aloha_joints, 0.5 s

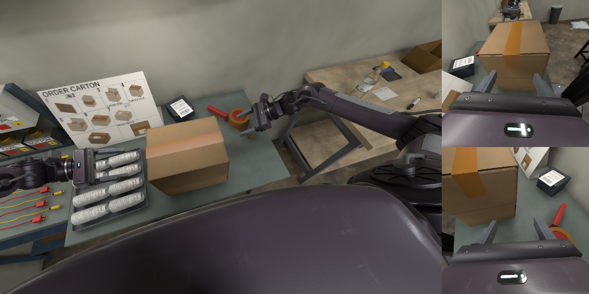R joints 37 70 -56 95 -43 26 32, 497 -230 166, 25 76 -61, 97 -24 9, 80. L joints 79 82 -108 102 -27 51 28, 427 233 221, 8 -91 -41, -99 0 -17, 80. Torso joints 871. Base. Head -17 60. Camera 118 -20 715, 47 -15 -87, -30 -95 0
[1.386, 1.430, -1.884, 1.780, -0.477, 0.892, 0.483, 0.73, 0.654, 1.226, -0.981, 1.661, -0.756, 0.457, 0.550, 0.73, 0.871, 0.000, 0.000, 0.000, -0.302, 1.049]

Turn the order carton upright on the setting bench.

[1.178, 1.210, -1.889, 1.509, -0.221, 1.084, 0.503, 0.73, 0.522, 1.214, -1.066, 1.613, -0.579, 0.848, 0.303, 0.73, 0.872, 0.000, 0.000, 0.000, -0.303, 1.049]
